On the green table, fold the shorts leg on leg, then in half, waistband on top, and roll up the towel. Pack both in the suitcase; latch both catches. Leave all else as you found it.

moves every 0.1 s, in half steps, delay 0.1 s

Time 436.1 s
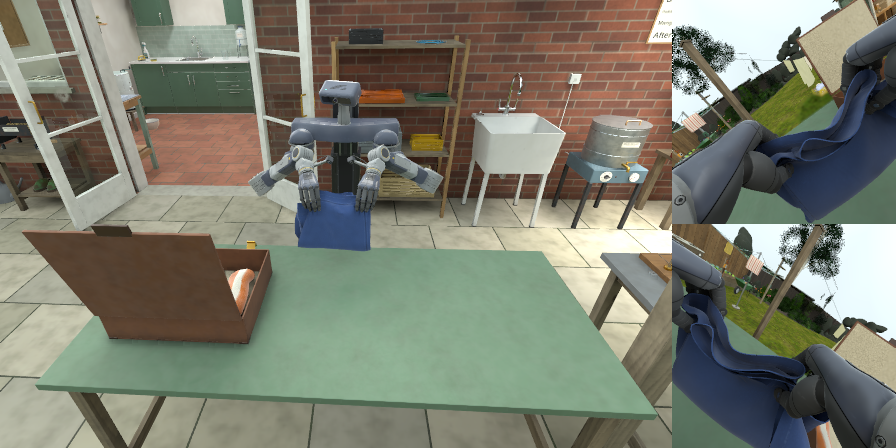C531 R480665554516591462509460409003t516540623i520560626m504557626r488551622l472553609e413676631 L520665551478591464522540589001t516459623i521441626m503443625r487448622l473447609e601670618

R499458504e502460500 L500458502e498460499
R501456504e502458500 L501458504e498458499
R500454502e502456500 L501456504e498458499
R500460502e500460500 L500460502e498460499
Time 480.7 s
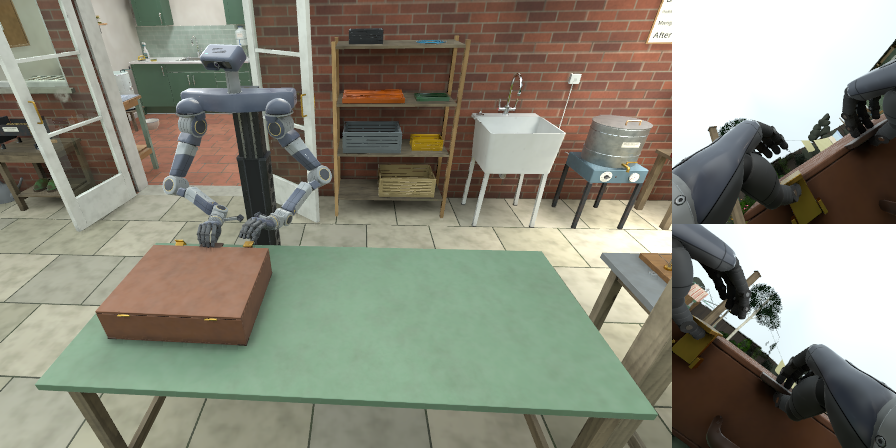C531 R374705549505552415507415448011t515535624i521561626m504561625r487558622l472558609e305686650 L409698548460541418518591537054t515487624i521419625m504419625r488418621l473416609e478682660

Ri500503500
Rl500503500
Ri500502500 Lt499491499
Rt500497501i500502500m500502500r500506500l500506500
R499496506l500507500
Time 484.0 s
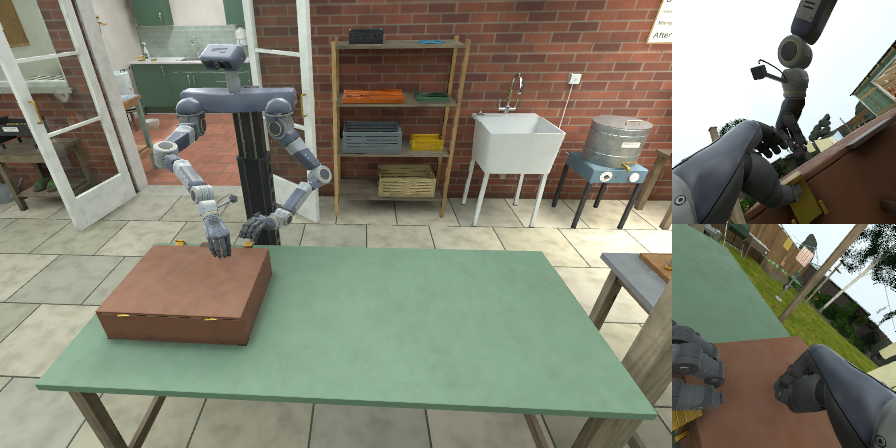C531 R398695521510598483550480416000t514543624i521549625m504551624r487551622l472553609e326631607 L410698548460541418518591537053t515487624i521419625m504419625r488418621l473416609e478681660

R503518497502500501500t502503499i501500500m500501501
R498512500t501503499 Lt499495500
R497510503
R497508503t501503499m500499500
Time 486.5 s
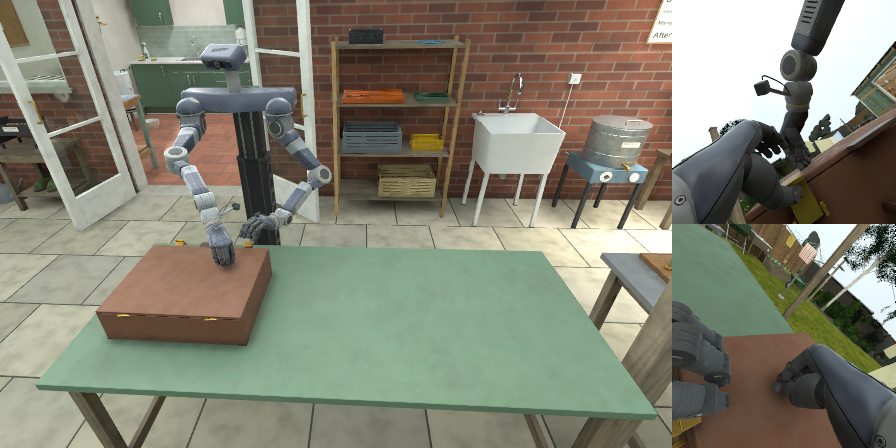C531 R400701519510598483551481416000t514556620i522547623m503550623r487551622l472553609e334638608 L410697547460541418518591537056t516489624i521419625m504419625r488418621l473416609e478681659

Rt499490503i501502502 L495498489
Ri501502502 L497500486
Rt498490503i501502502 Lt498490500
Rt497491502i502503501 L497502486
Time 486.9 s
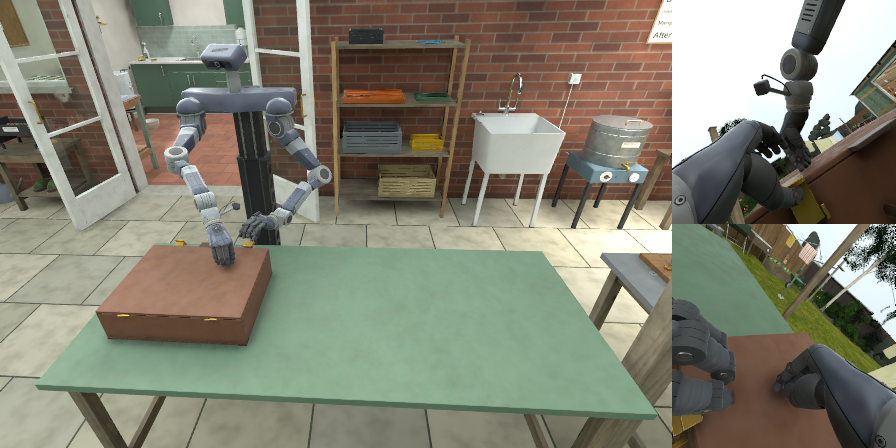C531 R400701519510598483551481416000t514554620i523547624m503550624r487551622l472553609e334638608 L410697547460541419518591537058t517492624i521419625m504419625r488418621l473416609e478681658

Lt497488500
Rt496491502i502503501m500502502 Lt497486500
Rt496492501 Lt496485500
Ri502503500m499502502 Lt496490500i500502500m500502500r500502500l500501500
L498504490496498501500t498491500i500503500m500501500r500506500l500506500
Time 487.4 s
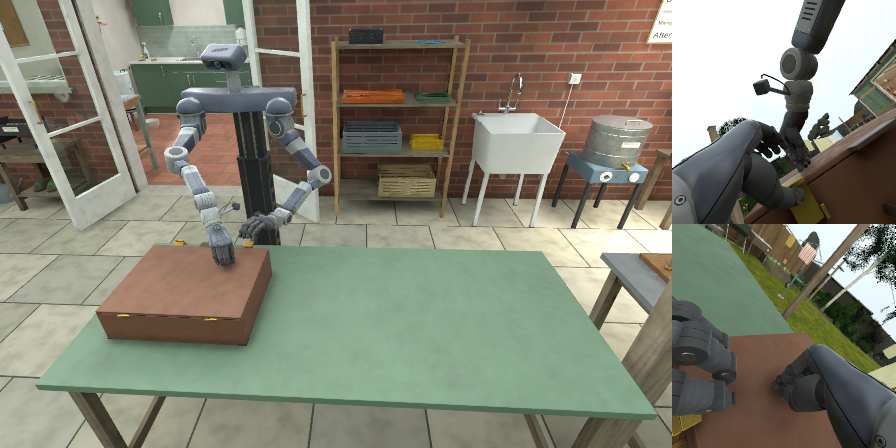C531 R400701519510598483551480416000t514553619i524548625m503550624r487551622l472553609e334638608 L409697547459542419518591538059t517493625i521419625m504419625r488418621l473416609e478681658

Rt495493502i502503501 L499506494496496499500t499483498i500508499m500504499
Rt495493502 L499506496496494499500t500475497i500511499m500505499
Ri503504502 L498506500496494501500t500469495i500513498m500507499
L498504500496494501500i500510498m500508499r500502500l500501500
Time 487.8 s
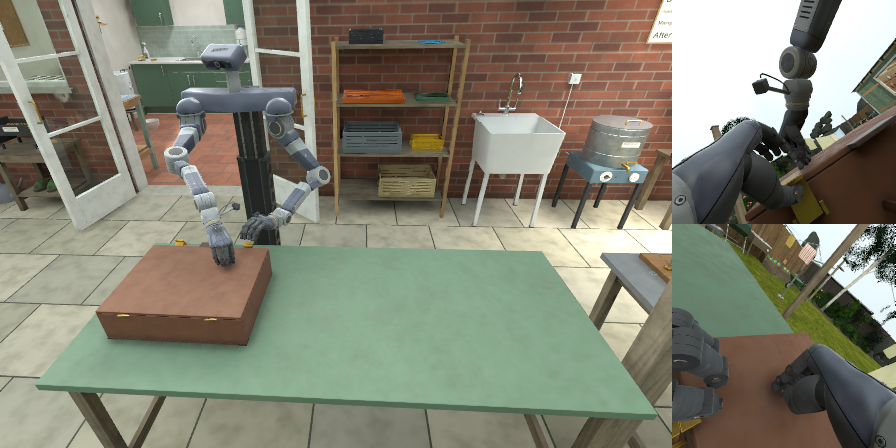C531 R400701518510598483551480416000t514552618i525547625m503549623r487551622l472553609e334638608 L410698547462542417517591538047t517488624i521428625m504423624r488424621l473422609e476683660

Rt494493502 L500502500t500471493i500509498m500508499r500506500l500505500
Ri502504501 L498500499496496501500t499479496i500502500m500504500r500505500
L498500499496494501500t499479496i500504500m500505500r500508500l500509500
L500498498496494501500t499481496m500504500r500506500
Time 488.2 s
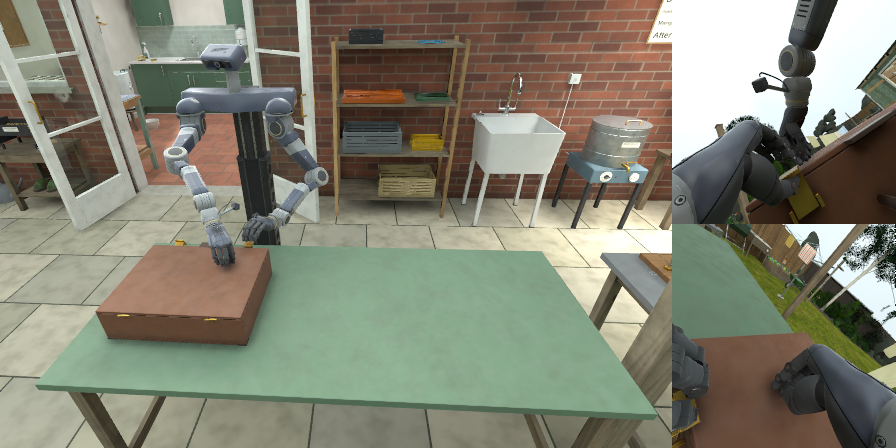C531 R399701518510598483550480416000t514552618i526548624m503548624r487551622l472553609e334638608 L410700548465542416516591539028t518477624i521437623m504431624r488429621l473426609e474685663

L499498496496494501500t499483496m500503500
L499498496498494500500e492506502
L500500498498494500500t499486496i500499500e494506501
L500500498t499479494i500505499m500505499r500504500l500504500e491508504
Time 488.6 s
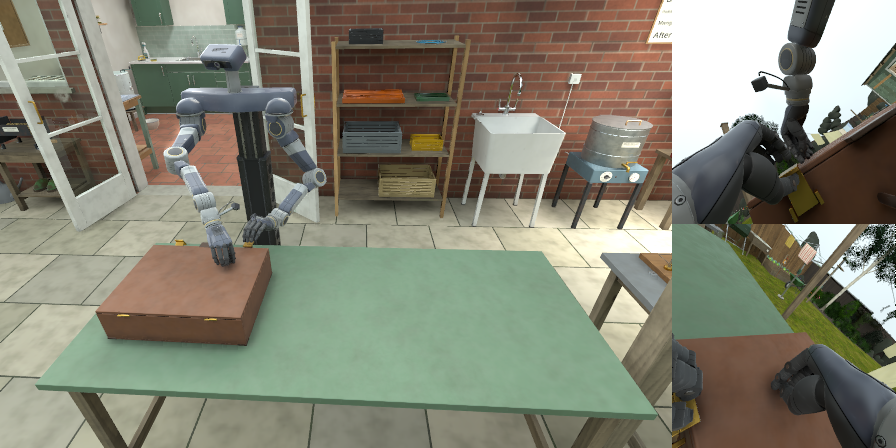C531 R399701518510598483550480416000t514552618i526548624m503549624r487551622l472553609e334638608 L410700548469542415514591539022t518474623i521440623m504434624r488434621l473432609e471687665

L500500498498496499500t500475492i499508498m500506499e487508505
L500502498498494499500t500479494i499506499m500504499e485508506
L500500498498494500500t500478493i500504499m500502500e485508506
L500498498498494500500t500484494i500499500e487508505
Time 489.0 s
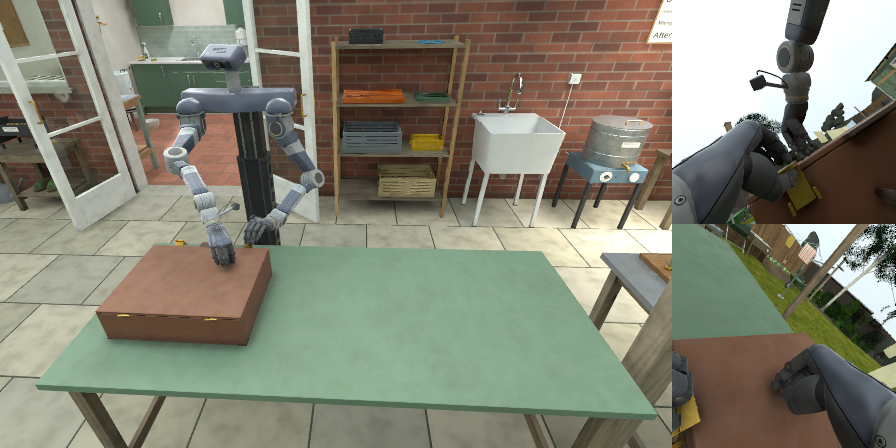C531 R399701518510598483550480416000t514551618i526548624m503549624r487551622l472553609e334638608 L410702549472541414513591539009t518467622i520446622m504439623r488438621l473436609e469688667

L500498498498494500500t500480492i500502499m500501500
hold
R496530507 L500494498498498500500t501478492i500508498m500506499r500505500l500505500
R496532507 L501494496
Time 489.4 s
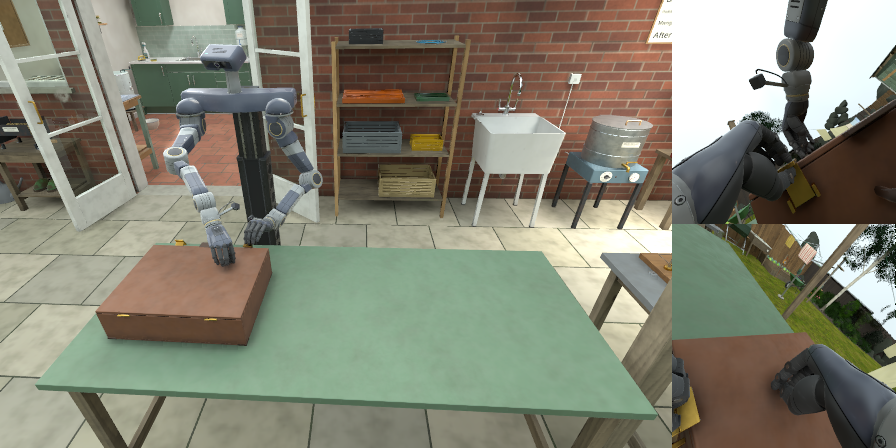C531 R399701518510598483550480416000t514551618i526548624m503548624r487551622l472553609e334638608 L410702549474541413512591540007t518465622i520446622m504440623r488438621l473436609e466690668

Rm499504503 L500494492i500509497r500505500l500505500
R494534508 L499494488t501476490i499510497m501504499r500504500l500504500
R496536507 L498496484t501475490
L500496482t501474489r500502500
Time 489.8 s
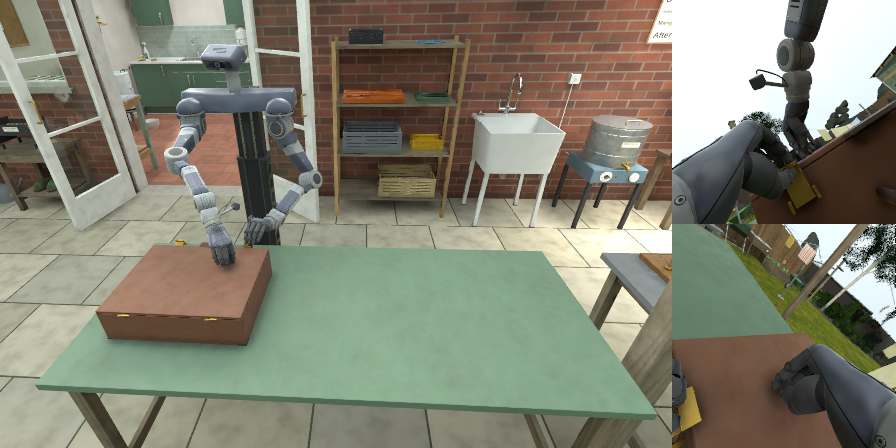C531 R399701518510598483550480416000t514551618i526548624m503549624r487551622l472553609e334638608 L410702549474541413512591540004t518466623i520448622m504445622r488444622l473442609e466690668

Ri501503501 L500498482t501473489m500503499r500502500l500502500
L500498482t501472488i500510496m500503499r500502500l500502500
Ri501502501 L499498480
Rm500503502 Lm500504499
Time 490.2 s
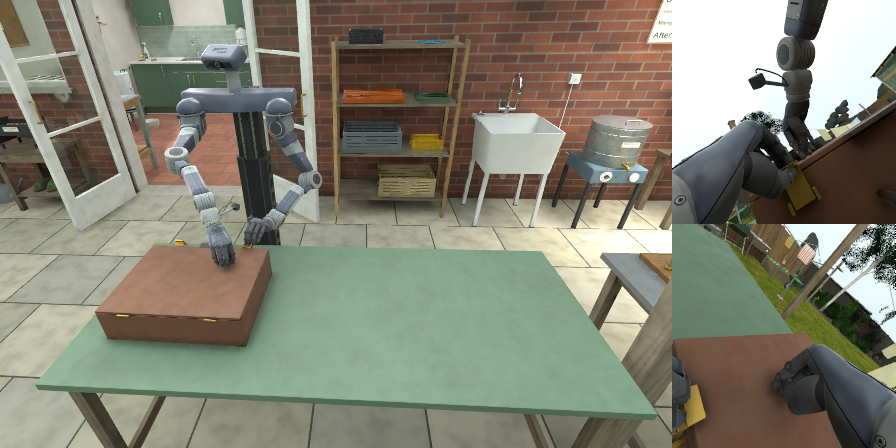C531 R399701518510598482550480416000t514551618i526549625m502550624r487551622l472553609e334638608 L410702548474541413511591540003t517466623i520448623m505447622r488447622l473445609e466690667

Lt501471488i500510496r500501500l500501500
L499500486
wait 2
R498534509m500501501 L500500490
R499532506 L499498494
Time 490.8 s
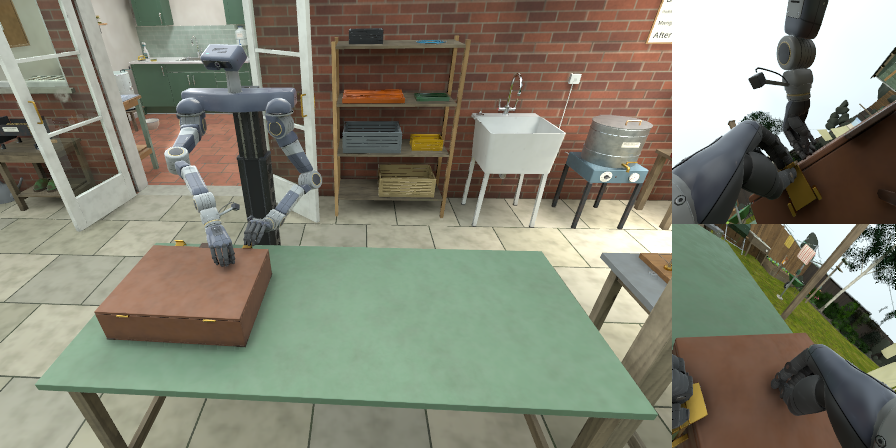C531 R399701518510598482550480416000t514551619i526550625m503551625r487551622l472553609e334638608 L410702547474541413511591540003t517466623i521449623m505447623r488448622l473446609e466690666

R499530506i499500500 L499498496
R498526509 L498498500
R498524509t495495501 L499498502
R496520507 L499498504
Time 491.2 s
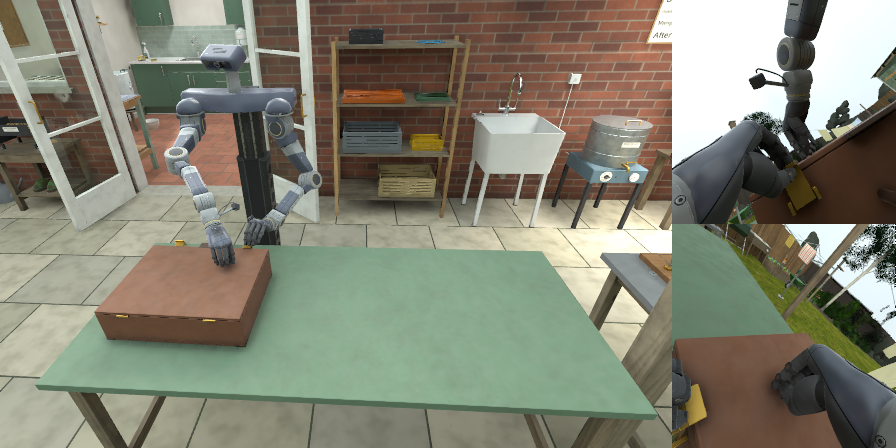C531 R399701518510598483550480416000t514550619i526549625m503550624r487551622l472553609e334638608 L410702548474541412511591539003t517465623i521448624m504446623r488448622l473446609e466690667

L499496506t502476490
R496518507 L499496506t501482494i499508497m500503499
Lt501479492i499510496m500504498
Lt502476490i499511495m500505498
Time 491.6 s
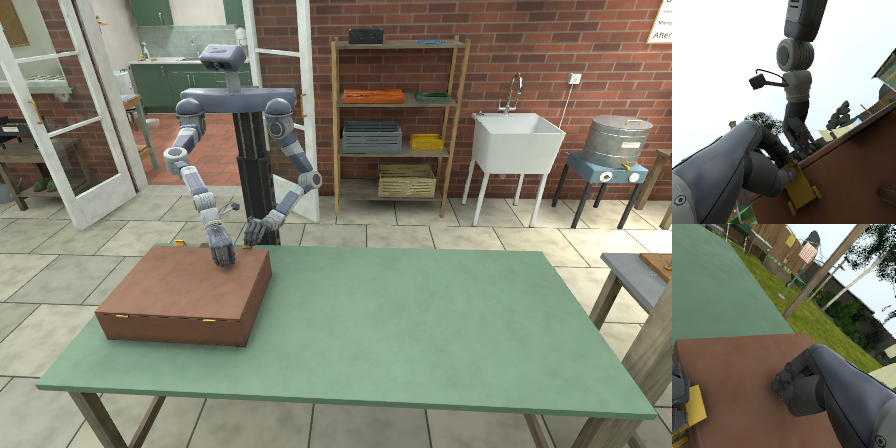C531 R400701518510598484551481416000t514550618i525549625m503550624r487551622l472553609e334638608 L410702548475540412511592539003t517465623i521447624m504446624r488448622l473446609e466690667

Lt502473488i500513494m500506497
hold
Rt495497501 Lt502480492i500510496m500505498
R494510510t495494502i501502501m500503502r500501500l500501500 Lt500493498i499503499m500502500
R494500510t495487503i501506502m499506502r500505500l500505500 Lt500501500i499499500m500499500r500499500l500499500
R494486508t495484503i500506501m499507502r500507500 Lt500502500i499498500m500497500r500498500l500498500
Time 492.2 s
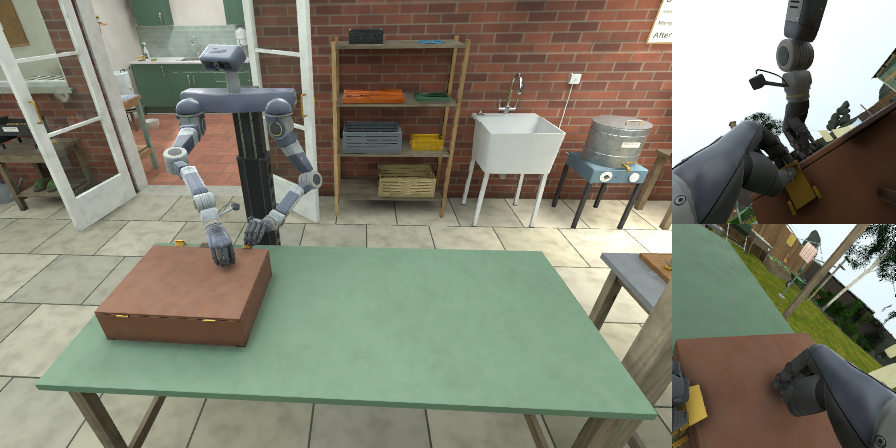C531 R399701518510598484551482416000t514550618i526550625m503551625r487551622l472553609e334637608 L410702548475540412511592539003t517465624i520447624m504446624r488448622l473446609e466690668

R495470505t495484503i500507501m499507502l500506500e491478498 L499496504t500499500i499500500m500499500r500499500l500499500
R495460503t499491501i499506500m501505500r500505500l500505500 Lt500499500i500499500m500499500r500499500l500499500
R493464506t502495501i500507500m501504499r500504500l500505500 L499498504t500504499i500493500m500494500r500492500l500494500
R484470510498500499500t503497501i499508500m501504499r500504500l500504500 L501498512t499505500i501491501m500492501r500493499l500491500
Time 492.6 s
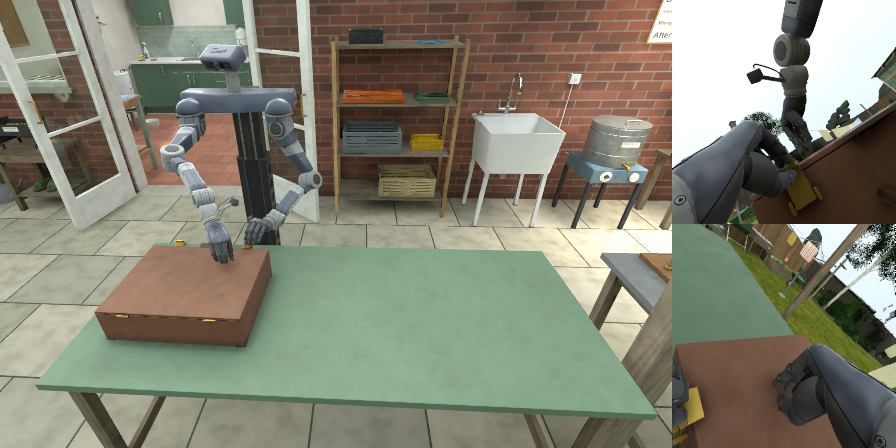C531 R399696518509598485551483416007t509534622i525553627m502558626r487558622l473560609e331633607 L410701548475541412511591539008t517468625i519446624m504444624r488447622l473444609e466690668

R475474516495502497500i498507499m501503500r500503500l500503500 L503498520t499505499i501491501m500492501r500492500l501492500
R461476526493504496500t502498501i499507499m501503500r500503500l500503500 L503498530t499502500r500493500l500493500
R449480537491506496500t502497501i499505499m501504500r500504500l500504500e422464508 L504498536t499500500
R439482545488508494500i499503500e413460516 L505498532l499497500
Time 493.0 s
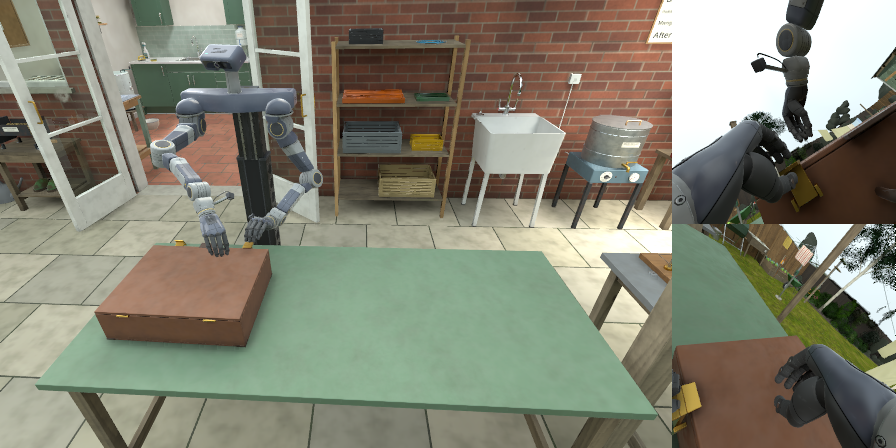C531 R393690521510598482549479416017t512530623i523562626m504562626r487562622l473564609e320628607 L411701552475541412511591539022t516473624i520436625m504436625r488437621l473435609e467690672

R432484551488508493500t501496501i499504500m500504500r500504500l500504500e407476524 L503496524t500499500r500500501l499500500
R433488555488508491500t501497501i499503500 L501488514504502499500t500495499i500502499r500501500
R435492556486508491500t501496501i499504500m500504500r500504500l500504500 L499478506507504496500t500497500i501501500m500501500r500502500
R438494553486508491500 L499466502513508495500t500495499i500502500l500501500
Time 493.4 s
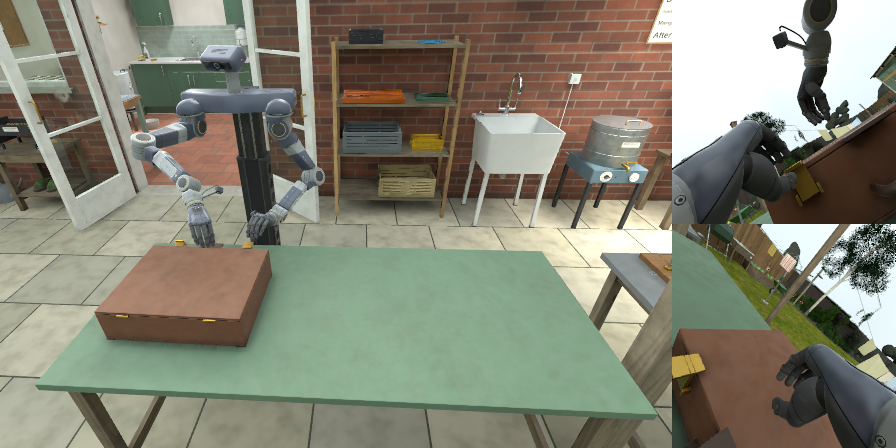C531 R379687531514595471543468415025t513527624i522567626m504567626r487567622l473569609e299624612 L412700557474542413512591540021t515471624i520436625m504435625r488435622l472433609e469689676

R444496550484508493500t501497501i499503500m500504500r500504500l500504500 L498458500519510494500t500500501i500501501m500502501r500502500l500502500
R452498548484508493500t501498500m500502500 L498452500523512493500t500497500i500501500m500501500r500501500
R458502549484508493500t501497500i500503500m500503500r500503500l500503500e453568562 L496452501522512491500t501491498i500505499m500503499r500502500l500502500
R459508553485508495500l500502500 L494462501522512491500t500499500i500502500m500501500
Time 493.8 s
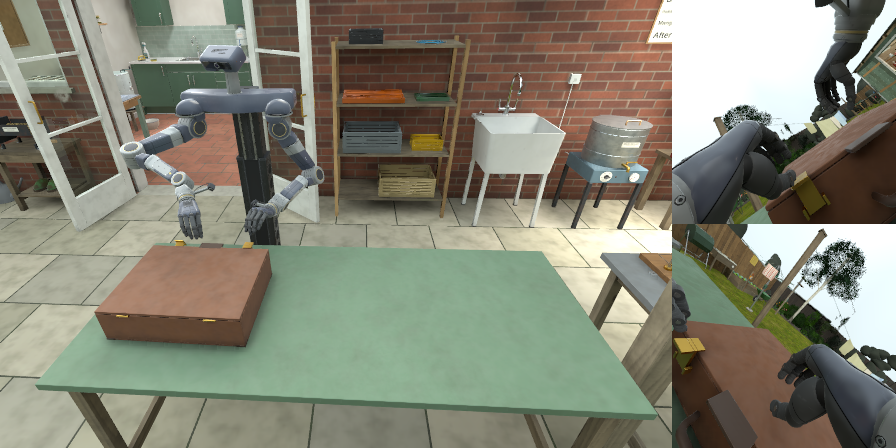C531 R366685542517589459535455417032t514523625i521570626m504571626r487571622l473573609e282639625 L411692557471555422519584551016t515468624i521437625m504437625r488437622l472435609e468690679

R457510555483508496500t500497500i500503500m500503500r500502500l500503500 L492474500522512491500t500496499i500504499m500502500r500502500l500502500
R458514557480508494500r500502500 L486488495521510491500t499503501i500499500m500499500
R460514559480510494500t500497500i500503500m500503500r500503500l500503500 L481498488519510492500t500495499i500503499m500501499r500502500l500502500
R464514556482508494500t500497500i500503500r500503500l500503500e500580607 L470502478519508492500t500502500i500499500m500501500e510498436
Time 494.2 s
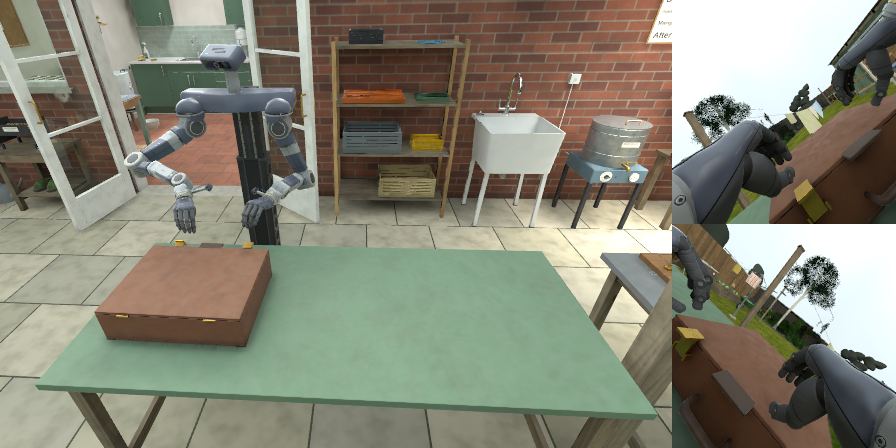C531 R357687553518582446527443422038t515520625i521573626m504574626r487574622l473576609e274657645 L410686556469569434530573562009t515464623i521441624m504439625r488439622l472437609e457693676

R467516553482508494500t500499500i500501500m500501500r500501500l500501500e509570609 L462500468516508490500t500502501i500499501m500500501l500502500
R469518550483508496500t500497500i500503500m500503500r500503500l500503500e527570617 L451500458516508490500t499502502i500501501m500503501r500502500
R468520548483508496500t500499500i500501500m500501500r500501500l500501500e546568625 L440500452516508490500t500496499i500501500m500500499r500503500l500503500
R469520542481508496500t500496500i500504500m500504500r500504500l500504500e563560623 L431498450516508490500t500500501i500501500m500502500r500501500
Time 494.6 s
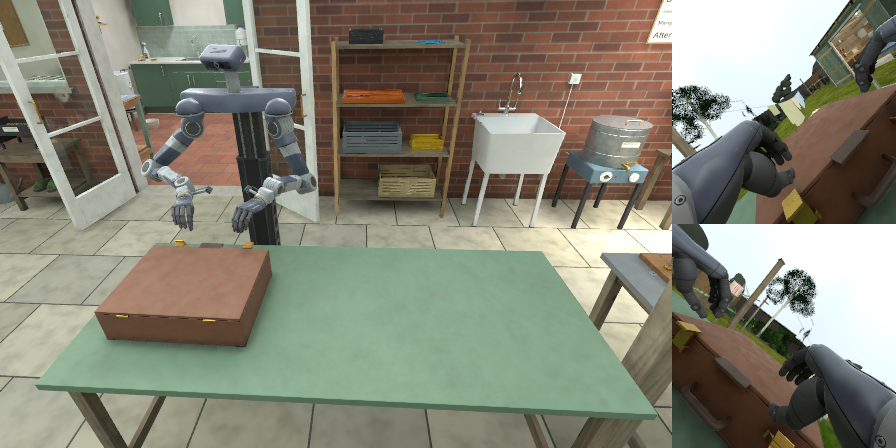C531 R349690564518573434519431430043t515518625i521576626m504576626r487576622l472578609e277675670 L401687550470580447539560569011t515465624i521440625m504439625r488441622l472439609e461691658

R471518535481506496500t500498500i500501500m500501500r500501500l500501500e577550611 L427500449514508491500t500495499i500502500m500502500r500502500l500502500
R475518524485506497500t500496500i500504500m500504500r500504500l500504500e563532578 L432500454513506493500t501489496i500506498m500504499
R479518515487506499500e537514545 L440502463511506493500t500499500i500503500m500504500
R486520511489504498500e514504524 L443504468509506494500t500497499i500502499m500501499r500504500l500504500
